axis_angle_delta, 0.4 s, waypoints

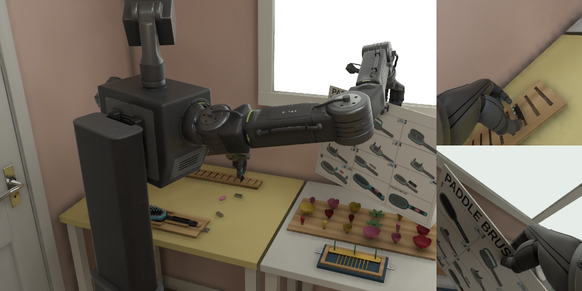R 558 -403 1283, 0 0 -100, 100 0 0, 0, tips 12 30 105, 16 42 105, 4 41 103, -11 38 102, -23 41 92. L 646 216 843, 0 0 -100, -94 -33 0, 21, tips 13 -16 105, 13 -63 106, 5 -37 62, -8 -34 55, -18 -33 50. Base. Camera -708 -958 1758, 66 64 -40, 68 -73 -4

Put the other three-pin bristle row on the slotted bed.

right position: 0.0 0.1 0.1; rotation: 0.41 0.91 0.00 0.4; thumb: 0.0 1.5 -0.6; index: 0.0 -1.0 -0.4; middle: -0.1 -0.1 0.0; ring: 0.1 -0.2 -0.1; little: 0.0 0.0 0.0
left position: 0.0 -0.1 -1.7; rotation: 0.44 -0.90 -0.06 0.5; gripper: 2.1; thumb: 0.0 0.0 0.0; middle: 0.0 0.0 0.0; ring: 0.0 0.0 0.0; little: 0.0 0.0 -0.1
base: 0.0 0.0 0.0
